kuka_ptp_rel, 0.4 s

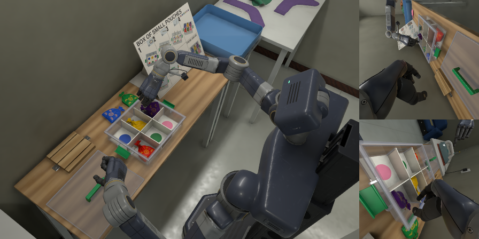R joints 20 87 -72 55 105 -75 -84, 619 -38 88, 37 7 -93, -31 95 -5, 10, tips 15 29 124, 15 64 125, 6 44 74, -10 40 66, -21 39 60. L joints 71 59 -34 100 90 -89 -92, 495 359 192, 81 8 -58, -10 100 0, 24, tips 15 -20 124, 15 -74 126, 6 -43 74, -10 -40 66, -21 -39 60. Torso joints 426. Base. Camera 97 636 1086, 28 -54 -79, -83 -55 9

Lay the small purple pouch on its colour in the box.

R: PTP_REL {A1 -4.00, A2 -0.31, A3 -1.64, A4 -7.81, A5 2.08, A6 -5.35, A7 -11.63}
R: GRIP(10.0)
L: PTP_REL {A1 -0.01, A2 0.04, A3 0.01, A4 0.03, A5 0.01, A6 -0.01, A7 0.05}
L: GRIP(24.0)
